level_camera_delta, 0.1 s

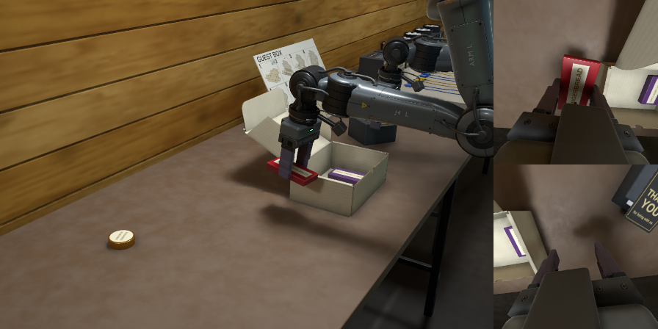R 393 479 1442, -8 99 6, 54 0 84, 70. L 111 486 1110, -12 99 8, 64 2 77, 57. Base. Camera 611, 0 39 92, 100 -1 0

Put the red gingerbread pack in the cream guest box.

R499500500500500500500 L541500531501495500498
